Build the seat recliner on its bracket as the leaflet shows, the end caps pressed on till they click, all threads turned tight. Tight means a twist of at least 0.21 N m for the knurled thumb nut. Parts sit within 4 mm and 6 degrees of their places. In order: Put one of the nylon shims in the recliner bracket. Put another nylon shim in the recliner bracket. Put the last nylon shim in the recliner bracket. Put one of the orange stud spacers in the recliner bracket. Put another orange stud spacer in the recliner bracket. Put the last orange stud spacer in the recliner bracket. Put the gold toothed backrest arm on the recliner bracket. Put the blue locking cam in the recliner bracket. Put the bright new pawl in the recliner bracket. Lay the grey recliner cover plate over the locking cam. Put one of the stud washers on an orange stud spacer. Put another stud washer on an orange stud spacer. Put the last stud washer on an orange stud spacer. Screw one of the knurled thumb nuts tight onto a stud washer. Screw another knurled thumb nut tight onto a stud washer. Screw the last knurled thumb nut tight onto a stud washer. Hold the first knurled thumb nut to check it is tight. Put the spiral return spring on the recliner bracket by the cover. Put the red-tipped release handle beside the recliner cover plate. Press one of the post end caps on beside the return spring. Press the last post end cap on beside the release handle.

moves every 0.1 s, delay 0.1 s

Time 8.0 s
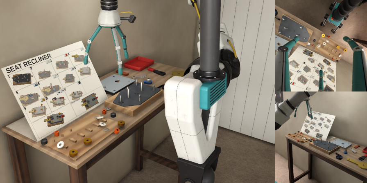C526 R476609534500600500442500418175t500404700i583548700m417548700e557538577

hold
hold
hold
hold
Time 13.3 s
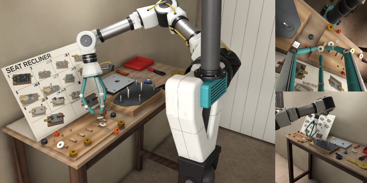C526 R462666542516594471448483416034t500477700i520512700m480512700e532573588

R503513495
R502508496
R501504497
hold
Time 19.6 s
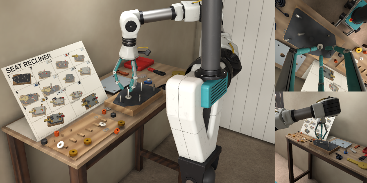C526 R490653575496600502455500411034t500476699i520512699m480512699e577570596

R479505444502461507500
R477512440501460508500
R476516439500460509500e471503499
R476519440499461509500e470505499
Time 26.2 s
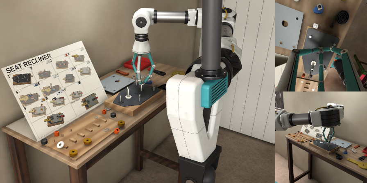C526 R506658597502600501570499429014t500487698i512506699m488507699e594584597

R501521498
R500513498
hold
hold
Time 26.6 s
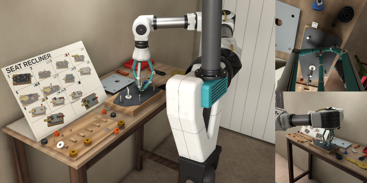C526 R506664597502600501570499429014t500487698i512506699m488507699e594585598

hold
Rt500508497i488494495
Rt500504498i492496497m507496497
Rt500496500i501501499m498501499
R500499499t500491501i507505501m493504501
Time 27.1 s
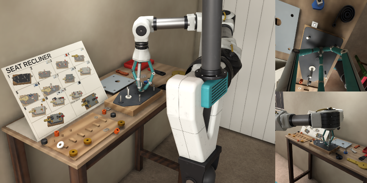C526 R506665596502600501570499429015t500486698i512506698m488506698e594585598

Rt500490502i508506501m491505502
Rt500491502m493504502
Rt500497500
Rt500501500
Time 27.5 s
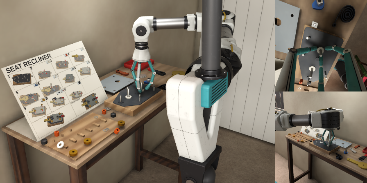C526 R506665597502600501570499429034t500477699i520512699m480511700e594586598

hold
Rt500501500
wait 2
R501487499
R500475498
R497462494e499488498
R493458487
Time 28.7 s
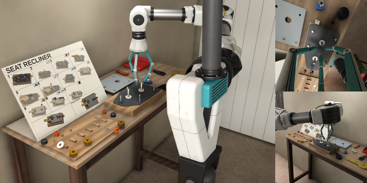C526 R501651589503600503570499429034t500477699i520512699m480511700e584577598

R459504438504500495500e432476494
R458505436504500495500e426478489
R458506437505500496500
R458506436504500496500
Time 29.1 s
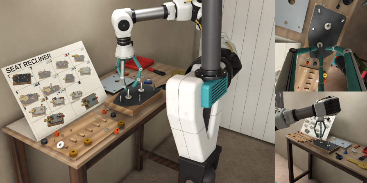C526 R488652571509599508570499429034t500477699i520512699m480511700e560569595

R458506436504500496500
R458506437504500496500
R458506437504500496500e426491463
R458506437505500496500e429494459
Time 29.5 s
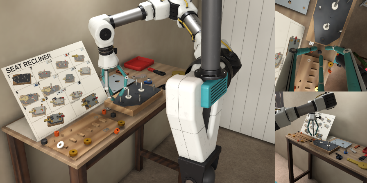C526 R474655551515598513570499428034t500477699i520512699m480511700e534565586

R458506436505500496500e430497453
R458506436505500496500e433503450
R458506436504500496500e436506445
R459507436504500496500
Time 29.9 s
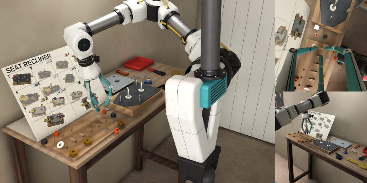C526 R460657532520596518570499428034t500477699i520512699m480511700e511565570

R459507437504500496500
R459507437504500497500
R459506437505500497500
R459506436505499497500
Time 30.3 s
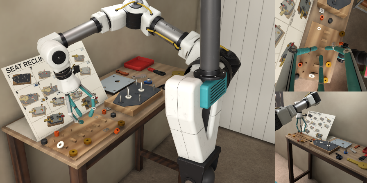C526 R447659513525594522570498428034t500477699i520512699m480511700e493569550

R459507437505499496500
R462508441504499496500
R470512453503500497500
R480514467
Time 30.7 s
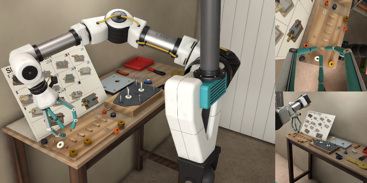C526 R433661495530592527570498429034t500477699i520512699m480511700e481577525

R489512482
hold
R499502497
hold
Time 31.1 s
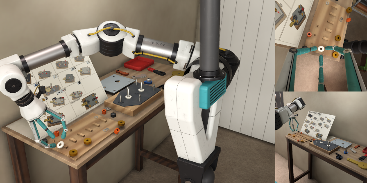C526 R429665488531591528570498428034t500477699i520512699m480511700e479581519

hold
hold
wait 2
R502499501
hold
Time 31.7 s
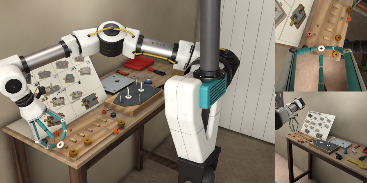C526 R429665488530591528570499428034t500477699i520512699m480511700e479581519

hold
R501499500
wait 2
R503505501501500500500
R505511503502499499500
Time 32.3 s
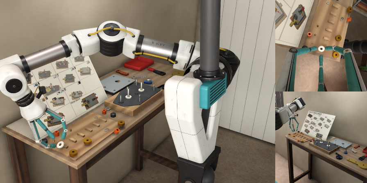C526 R429665489530591528570499428034t500477699i520512699m480511700e479581520

R506514504
R506513503
R504509502
hold
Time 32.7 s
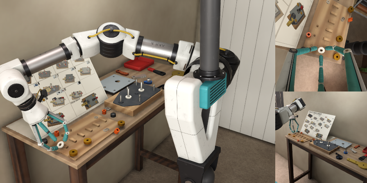C526 R431669490531590529570499429034t500477699i520512699m480511700e479583520

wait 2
Rm498501500
hold
Rt500503500i498498500m501499500
Rt500505500i496497500m502498501
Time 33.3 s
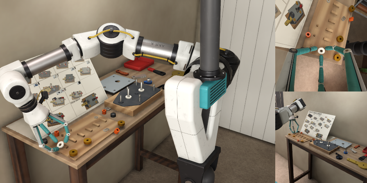C526 R431670490531591529570499429032t500478699i520512699m481511699e479583521

hold
Rt500505500i496498500m503498501
Rt500505500i496498500m504498500
Rt500505500i496498500m504497500
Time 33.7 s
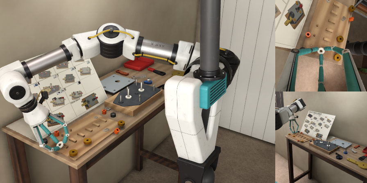C526 R431670490531590529570499429022t500484700i516509700m485509700e479583521

Rt500502499i497498499m503498499
Rt500505498i492495497m508495497
R501498500t500506497i491495496
R501492500t500506498i491495497m508495497
R503485503500500501500t500505498i492496497m509495497
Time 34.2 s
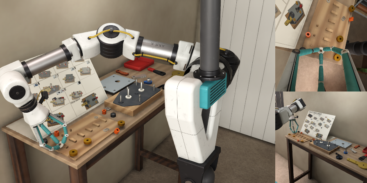C526 R431670490531590529570499429015t500487698i512507698m487507699e479583521

R508478512499500502500i492496498
R515476525498500503500
R522479541496501504500
R529485552495501505500e530474568
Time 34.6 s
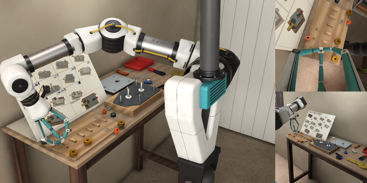C526 R433664495529591529571500429015t500487698i512507699m488507699e483576530

R533489560494500506500e537477576
R535491562494500506500e543479575
R535491563493500506500
R535491563493500505500
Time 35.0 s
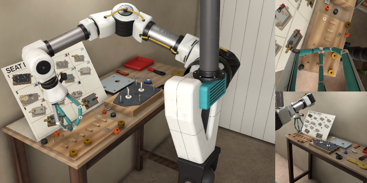C526 R443661513522595523570501429015t500487698i512507699m487507699e496568554

R535493563494500505500
R534493563494500505500
R534493562494500506500
R534492562494500506500
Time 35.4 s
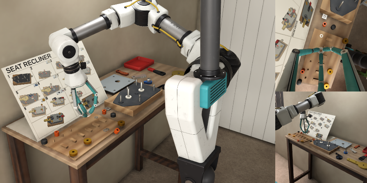C526 R454659533516597516570500429015t500487698i512507699m487507699e515566575

R534493562494500506500e568504547
R534493562494500506500
R534493562494500506500
R535493562495500506500
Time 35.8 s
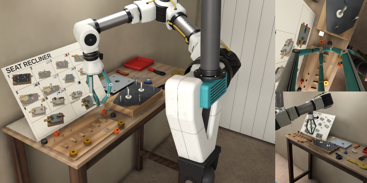C526 R465657553508599509570500429015t500487698i512507699m487507699e539568589

R535493562495500505500
R534495562495500505500
R534497562494500506500e570521518
R534499562494500506500e568520513
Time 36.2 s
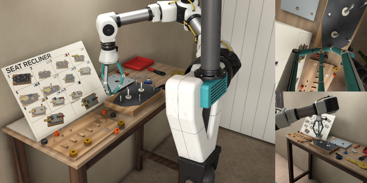C526 R475655573502600502570500429015t500487698i512507699m487507699e562574597

R533502561495500506500
R531503557495500505500
R526505547496500504500
R520504536497500503500
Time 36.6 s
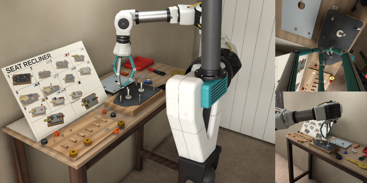C526 R486656592495600496570500429015t500487698i512507699m487507699e579580599

R512502521
R506500510500500501500
hold
hold
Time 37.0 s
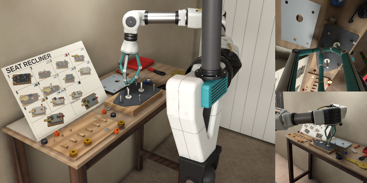C526 R490657599493600494571500429015t500487698i512507699m487507699e584583599

hold
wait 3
R499498497
hold
hold
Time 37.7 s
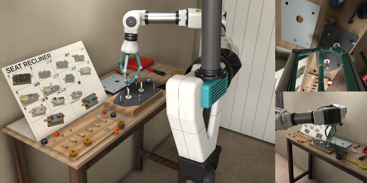C526 R489657599493600494570501429015t500487698i512507699m487507699e584582599

hold
hold
R500505496502500497500
R500511495504500495500
R500514495504500495500
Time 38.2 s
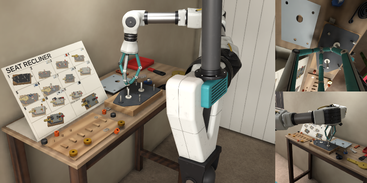C526 R489659598495600495570500429015t500487698i512507699m487507699e582582599

R500514496
R501513497
R501513498
R500509498
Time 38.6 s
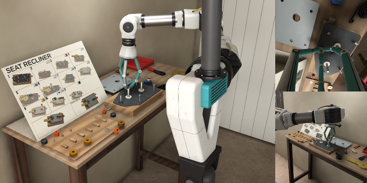C526 R490664598498600497570500429015t500487698i512507699m488507699e580583599

hold
hold
Rt500507498i491495496m510495496
Rt500508498i489495496m511494496
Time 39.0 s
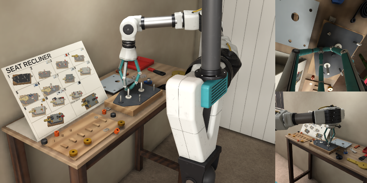C526 R490665598498600498570500429015t500487698i512506699m488507699e580583600

Rt500509497i488494495m512493495
hold
Rt500504499i493496497m508496497
Rt500496500i501501499m499501499
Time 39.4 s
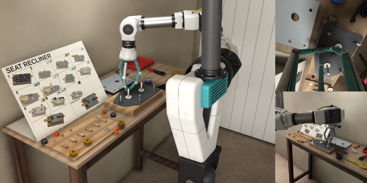C526 R490665598498600498570500429015t500487698i512506698m488507699e580583600

Rt500491501i507505501m493504501
Rt500490501i508506501m492505501
Rt500491502
Rt500497501
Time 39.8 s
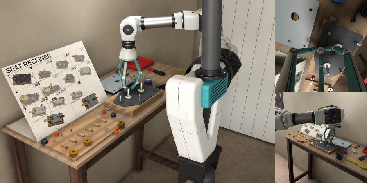C526 R490665598498600497570500429033t500477699i520511699m481511699e580583600

Rt500500501
Rt500502499
Ri499500500
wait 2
R500489497
R498480494t500501500i499499500m502499500e498491498
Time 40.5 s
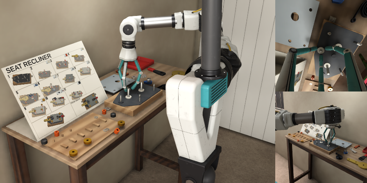C526 R490664598498600497570500429033t500478699i520512699m480512699e580583600

R492475484500499500500t500502500i497498499m504498499
R486476473501497499500t500506498i491495497m509495497
R478484459501495499500t500499500i500499500m501499500
R473491450501494499500t500503499i496497499m504497499
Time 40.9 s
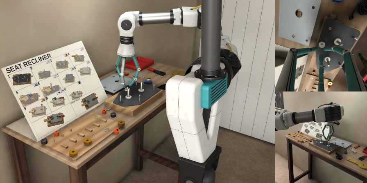C526 R486658591498600498572500431021t500482698i514508697m486508698e576579599

R470497443501494499500t500498502i504502502m495502502
R469500441501494499500t500499501e455490494
R468504440501494499500e452491492
R469507440501493500500e452492490
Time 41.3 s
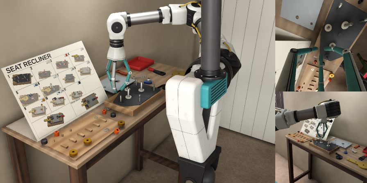C526 R476657574500600499577500436028t500479699i517510699m482510699e561575597

R471515444500493500500m500501500e453497489
R475522451500494500500
R482525464500496500500
R489524477
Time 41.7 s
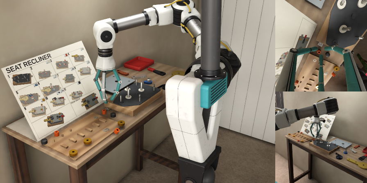C526 R467664558501600500581500441029t500479699i518510699m482511699e546574594

R495516488
R498509494
hold
hold
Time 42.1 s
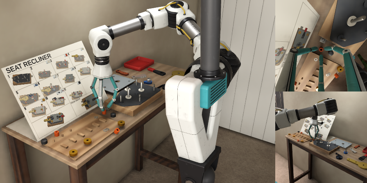C526 R465668555500600500581500442029t500479699i518510699m482511699e543576593

hold
hold
R501504499501499500500
R501510499
R501513499
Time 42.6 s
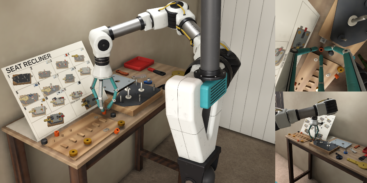C526 R465669555500600500582500442029t500479699i518510699m482511699e543576594

R500512499
R501508499
hold
hold
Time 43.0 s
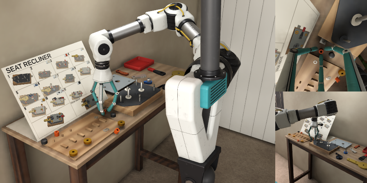C526 R465673555500600500582500442029t500479699i518510699m482511699e542578594

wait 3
Rt500502500i498499500m502498500
Rt500504500i496498500m504497500
Rt500504500
Rt500504500i496498500m504498500
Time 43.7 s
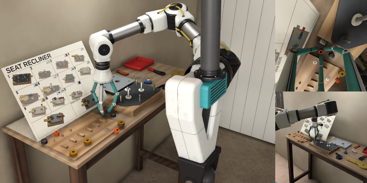C526 R466673556500600501582500442023t500482699i515509699m485509699e542578594

Rt500504500i496498500m504498500
Rt500504500i496498500m504498500
Rt500504500i496498500m504498500
Rt500502499i497498499m504498499
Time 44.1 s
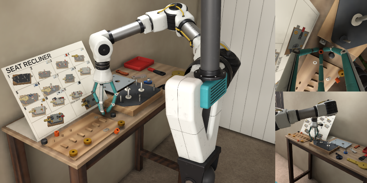C526 R466673556500600501582500442015t500486700i512507700m488507700e542578594

Rt500507497i491495496m510494496
Rt500512495i485491493m516490493
R500498498t500513495i483490493m518490492
R500491498t500512496i484491493
